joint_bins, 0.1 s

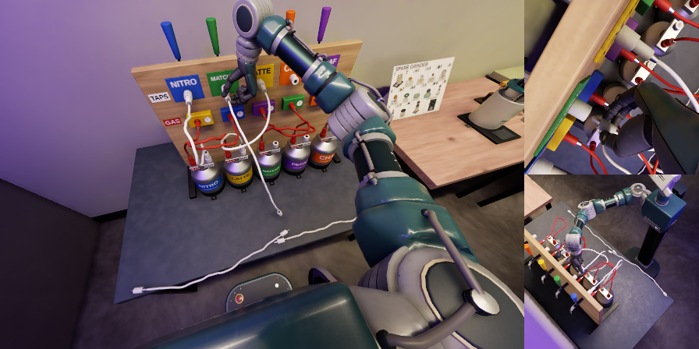R joints 80 28 -56 73 78 -101 134, 654 -66 391, 12 76 -64, 3 -64 -76, 12, tips 16 33 124, 23 60 125, 5 60 125, -10 43 56, -22 42 51. Torso joints 731. Base. Head -16 56. Camera 123 -23 720, 53 -15 -83, -28 -96 0

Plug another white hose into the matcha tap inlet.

127 129 128 129 127 130 128 0 128 128 128 128 128 128 128 128 128 128 128 128 128 128 128 128 128 128 128 128 128
